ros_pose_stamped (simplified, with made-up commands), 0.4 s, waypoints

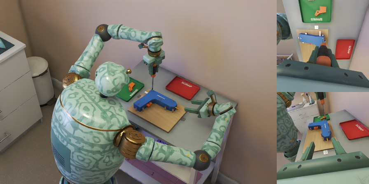R 567 -163 119, -25 88 -41, 96 27 -1, 56. L 530 91 201, 0 0 -100, 100 3 0, 29. Base. Camera -445 -1040 1514, 43 56 -70, 79 -61 0
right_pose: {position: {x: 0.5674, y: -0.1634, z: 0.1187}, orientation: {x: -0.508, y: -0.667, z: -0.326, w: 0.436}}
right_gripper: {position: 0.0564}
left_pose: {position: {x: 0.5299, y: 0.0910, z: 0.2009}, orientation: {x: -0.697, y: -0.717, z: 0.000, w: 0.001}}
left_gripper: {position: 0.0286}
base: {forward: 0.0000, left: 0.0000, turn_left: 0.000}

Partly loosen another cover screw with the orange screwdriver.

right_pose: {position: {x: 0.5684, y: -0.1630, z: 0.1190}, orientation: {x: -0.508, y: -0.667, z: -0.326, w: 0.436}}
left_pose: {position: {x: 0.5347, y: 0.0933, z: 0.1936}, orientation: {x: -0.278, y: -0.961, z: 0.002, w: 0.004}}
left_gripper: {position: 0.0000}
base: {forward: 0.0001, left: -0.0001, turn_left: 0.000}
